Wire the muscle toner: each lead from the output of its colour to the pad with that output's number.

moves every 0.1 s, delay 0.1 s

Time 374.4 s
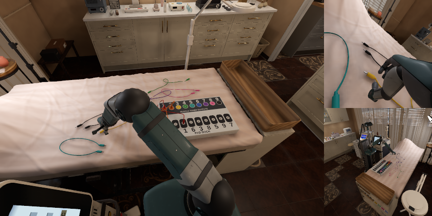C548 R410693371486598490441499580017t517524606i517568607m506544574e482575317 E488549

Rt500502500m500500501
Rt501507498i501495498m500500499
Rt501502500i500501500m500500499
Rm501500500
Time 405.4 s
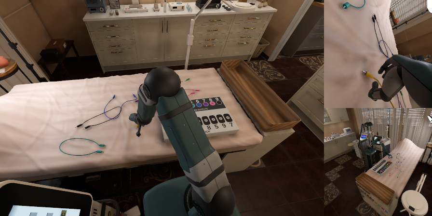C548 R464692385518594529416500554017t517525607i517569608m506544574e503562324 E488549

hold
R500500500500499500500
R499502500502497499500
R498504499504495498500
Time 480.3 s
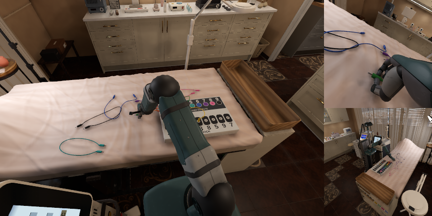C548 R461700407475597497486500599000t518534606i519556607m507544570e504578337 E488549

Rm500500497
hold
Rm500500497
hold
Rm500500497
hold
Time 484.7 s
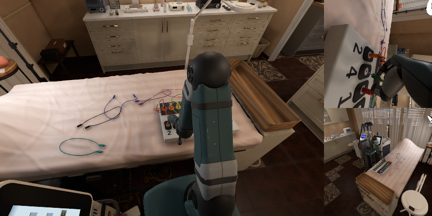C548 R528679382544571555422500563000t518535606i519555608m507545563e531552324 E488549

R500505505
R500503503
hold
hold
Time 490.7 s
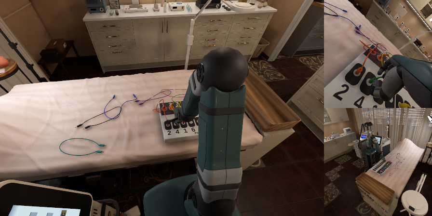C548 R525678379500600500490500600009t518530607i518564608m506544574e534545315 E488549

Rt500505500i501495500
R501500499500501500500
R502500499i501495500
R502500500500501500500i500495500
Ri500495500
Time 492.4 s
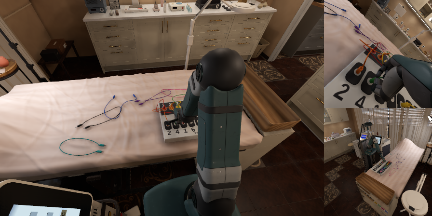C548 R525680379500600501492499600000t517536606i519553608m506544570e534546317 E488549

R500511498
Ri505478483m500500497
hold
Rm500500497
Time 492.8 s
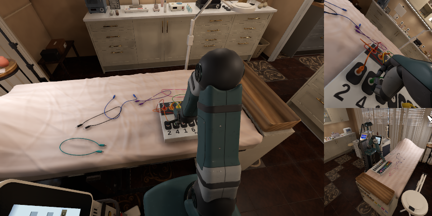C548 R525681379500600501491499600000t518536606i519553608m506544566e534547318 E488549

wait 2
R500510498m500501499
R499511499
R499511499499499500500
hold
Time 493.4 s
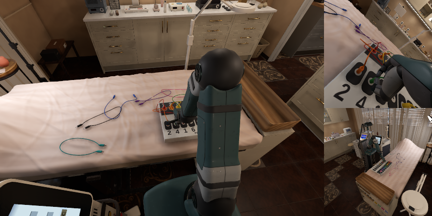C548 R524681380500600501491499600000t518535606i519553608m506545563e534547318 E488549

R499511498499500500500
hold
R500510498t503523485i505479483
R500506499t502517491i503486490m500500502
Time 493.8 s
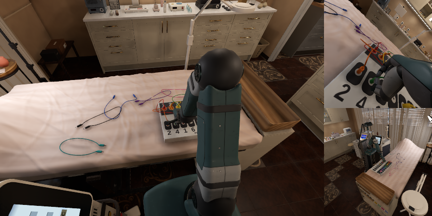C548 R524681380500600501491499600000t518535606i519553608m506545563e534547318 E488549

R501502499t500503498i500502497m500499503
R501501500500500500500t500493501i498514500m500499509
Rt500490501i498516500m500499506
R500500500t499488502i498515501m500500505
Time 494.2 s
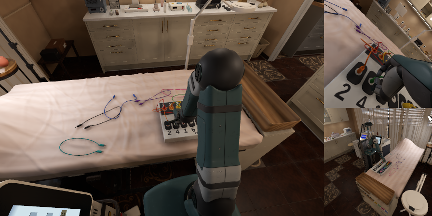C548 R525681379500600500491500600000t518535605i519556606m506544567e534547317 E488549

R500499500t499493501i499505500m500500505
R500497500t500498500m500500507
R500495500m500500507
R500491500
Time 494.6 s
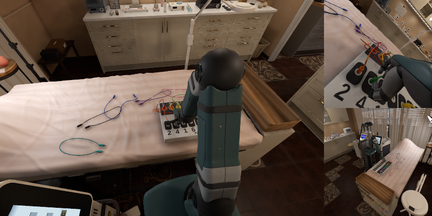C548 R525680379500600500491500600017t517524607i517569607m506543574e534546317 E488549

R499487500
R496481499500501501500m500500499
R491478497500502503500m500500497
R482473495500502505500m500500497
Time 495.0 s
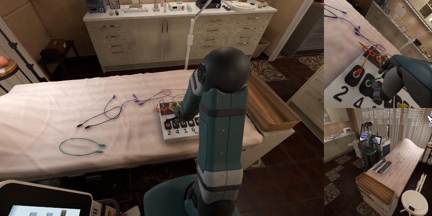C548 R524675379499600500491500600016t517525607i517569607m506544578e534543311 E488549

R472472492499501506500
R461481488499498506500m500500498
R453492485499496506500m500500499
R449499485499495507500
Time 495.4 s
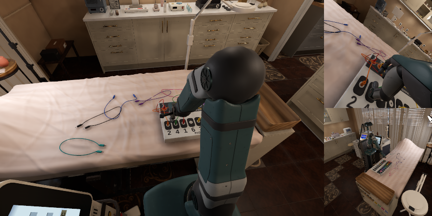C548 R510664375490600500491500600016t517525606i517569607m506544575e531538300 E488549

R448500485499495507500
R448500484499494506500
R447500484499494506500
R447501484499495507500
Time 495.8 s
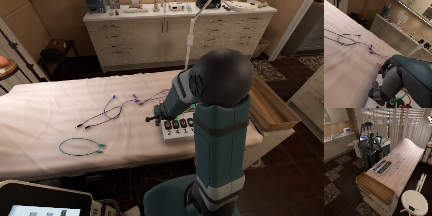C548 R491664369483598497484500599016t517525606i517569607m506544574e526538299 E488549

R447501484499495507500
R448501483498495506500
R447500483498495506500
R447501483499495507500
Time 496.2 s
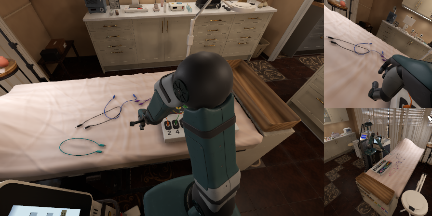C548 R469664362474596493477500597016t517525606i517569607m506544574e519539299 E488549

R447501483499495507500
R448500483498495506500
R449500483498496506500
R448501483498496507500
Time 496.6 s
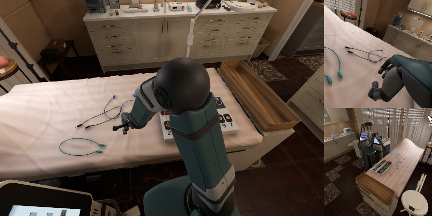C548 R447664355466594489469500595016t517525606i517569607m506544574e510542299 E488549

R449502484498496506500
R452510484498497506500
R458521486498498506500
R469535490499499505500
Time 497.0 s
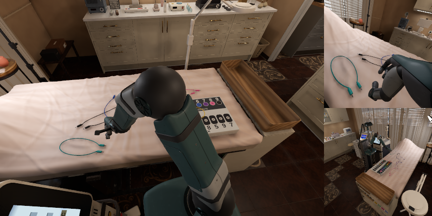C548 R423667348458589483464501593016t517525606i517569607m506544574e496550301 E488549

R481545493499499503500
R489546495499500502500
R493540498
R495531499500500502500
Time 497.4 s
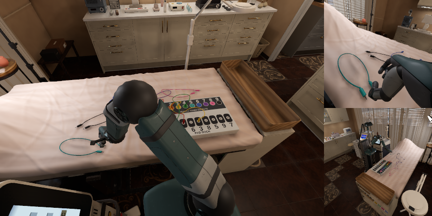C548 R416682345455588481463501593016t517525606i517569607m506544574e487560305 E488549

R497523499
R498512499500500501500
R500504499
hold
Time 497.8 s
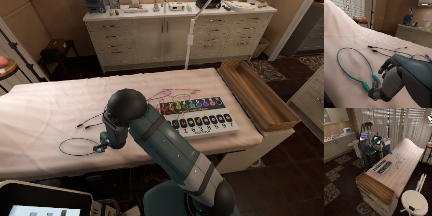C548 R414693344454587481463500593016t517525606i517569607m506544574e481568309 E488549

hold
R498506505
R496512508500501500500
R497514507
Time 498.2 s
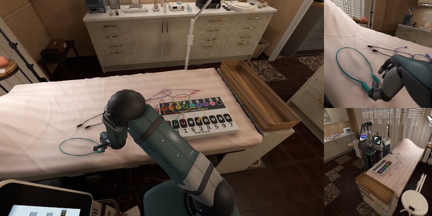C548 R413694346454587481463500593016t517525606i517569607m506544574e480569309 E488549

R498513505
R499511503
R500509501
hold
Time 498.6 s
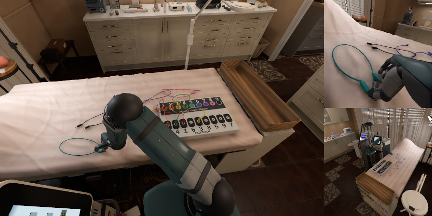C548 R412700347454587482464500593016t517525606i517569607m506544574e478575312 E488549

R501501500
hold
hold
Rt500505500i501495500
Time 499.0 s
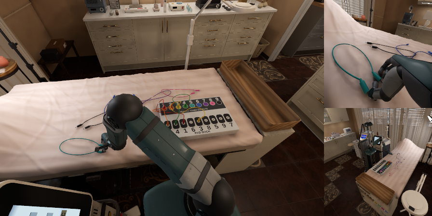C548 R412700347454587482464500593016t518525606i517569607m506544574e478575312 E488549

hold
R500500501
Ri500495500
hold
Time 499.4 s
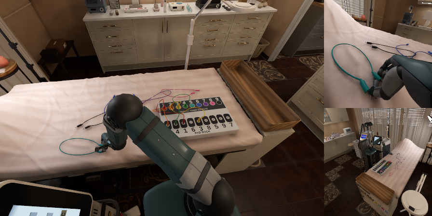C548 R412700347454587482464500593009t518530606i518564607m506544574e478575312 E488549

Rt499501500i500495500
Rt500503500i501495500
Ri501495500
Rt500504500i501495500
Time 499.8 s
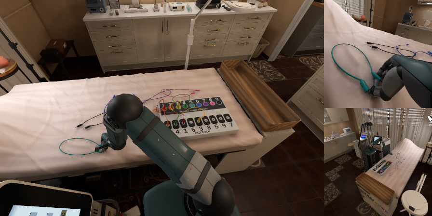C548 R412700348454587482464500593005t518532606i518559608m506544574e478575312 E488549

Rt500501499i500499499
R500500500t500504498i500496497m500500497
Rt501507496i501493495
Rt501505497i501495497m500500497
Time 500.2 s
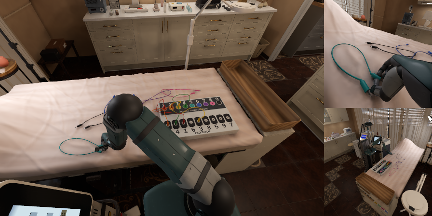C548 R412700347454587482464500593002t518533606i518557607m506544573e478575312 E488549

Rt501504499i501496499m500500497
Rt500502500m500500497
Rm500500497
Rm500500497
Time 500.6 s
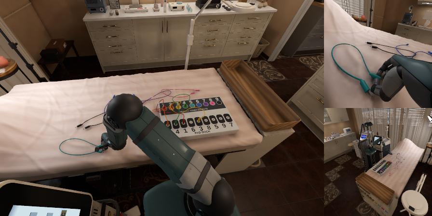C548 R412700348454587482464500593001t518534606i519557608m506544569e478575312 E488549

Rm500500497
hold
Rm500500497
hold
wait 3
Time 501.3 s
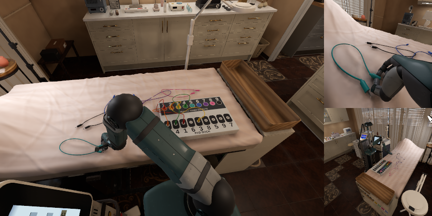C548 R412700348454587482464500593001t518534606i519557608m506544564e478575312 E488549

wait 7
R500499500
hold
hold
hold
hold
hold
hold
R500491500
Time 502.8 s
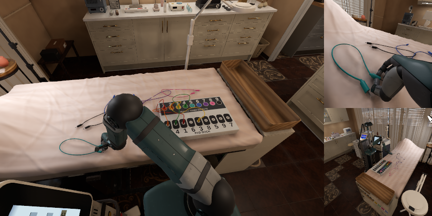C548 R412700347454587482464500593001t517534606i519557608m506544564e478575312 E488549

R500481500t501502499i500496497m500501499
R500469499501498498500
R500461499502495495500
R498453500504492492500
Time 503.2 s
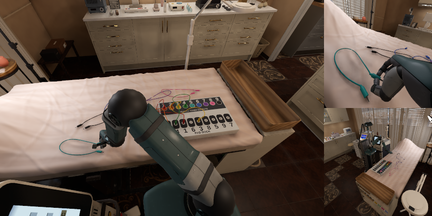C548 R412690347456588482462500592002t518534606i518557608m506545563e481569309 E488549

R497448500505490491500
R495445500505488490500
R493446501506487490500
R491447501506486490500t501502499
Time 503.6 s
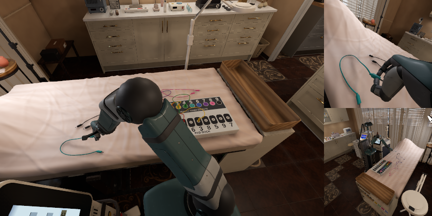C548 R411668348471594483448499585002t518534606i518557608m506545563e491554302 E488549

R491449500506486490500
R491450500507485491500
R492450501508485492500
R493449501508486493500
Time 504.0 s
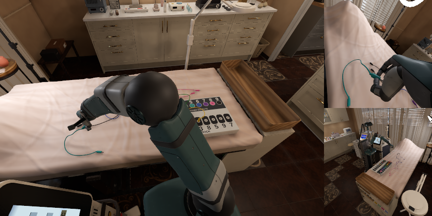C548 R408646348488599489430499572002t518534606i518557608m506545563e498547296 E488549

R495448500507487493500
R499447499506489494500
R503446498505491496500
R507447497503495498500
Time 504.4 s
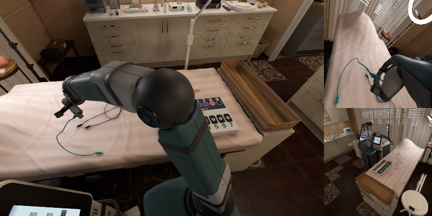C548 R408623349498600498418500558002t518534606i518557608m506545563e504542292 E488549

R511448496502498499500
R514448496
R515448497
R515450497500501500500
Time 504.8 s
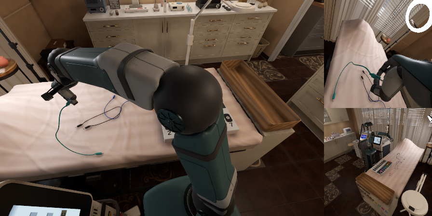C548 R413601347499600501417499555002t518534606i518557608m506545563e512538286 E488549

R514452497
R509457498499501499500
R503462500
R500466501
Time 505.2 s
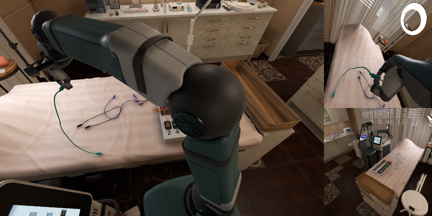C548 R417579346500600500417500556002t518534606i518557608m506545563e517536284 E488549

R500468500500500500500
R500469500
R500470500
R500471500
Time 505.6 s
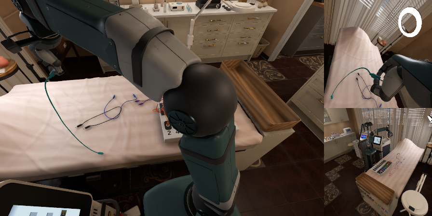C548 R417565346500600500417500556002t518534606i518557608m506545563e515536285 E488549

R500474500
R500484500
hold
hold
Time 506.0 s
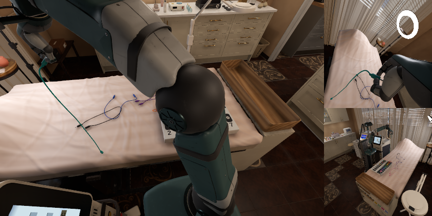C548 R417558346500600500417500556002t518534606i518557608m506545563e512537287 E488549

hold
hold
hold
R499498503
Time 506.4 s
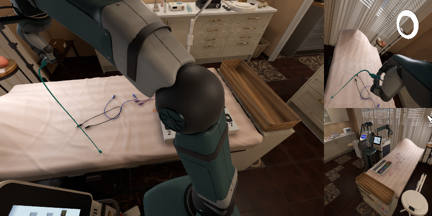C548 R417558346500600500417500556002t518534606i518557608m506545563e512538287 E488549

R497496508501501501500
R495495513501502502500
R495493516502502503500
R495494518503502504500
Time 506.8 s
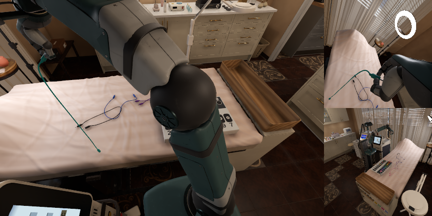C548 R416556350498600501418498558002t518534606i518557608m506545563e510539289 E488549

R495495520503502504500
R494497520503502503500
R494498520502502503500
R494500520503503504500
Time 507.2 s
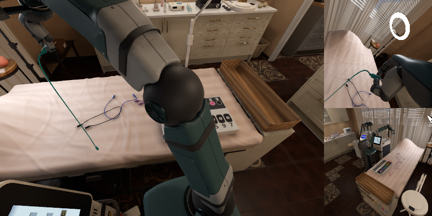C548 R413554360493600506421491560002t518534606i518557608m506545563e506542293 E488549

R495500520503502504500
R495500520503502503500
R494500520503502504500
R494501519503502504500
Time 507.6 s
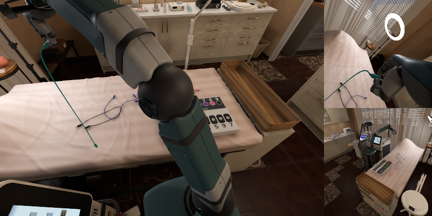C548 R410554369487599510423484562002t518534606i519557607m506545563e504544297 E488549

R496499517503502503500
R497499513502501502500
R497499509501501502500
R499499504
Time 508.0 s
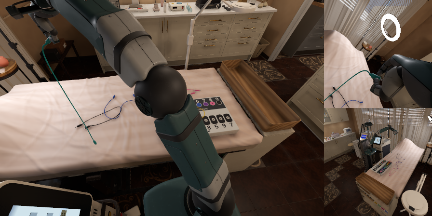C548 R408554374484598513425479563002t518534606i519557607m506545563e502546300 E488549

hold
hold
hold
hold
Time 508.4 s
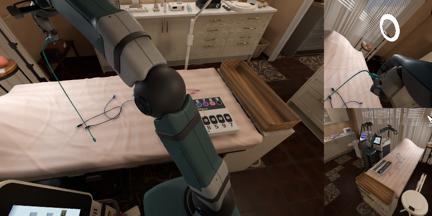C548 R408554375484598513426479564002t518534606i519557607m506545563e502546300 E488549

hold
hold
hold
hold
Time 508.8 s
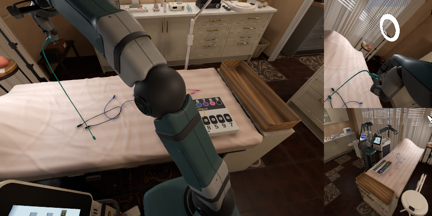C548 R408554375484598514426479563002t518534606i519557607m506545563e502546300 E488549

hold
hold
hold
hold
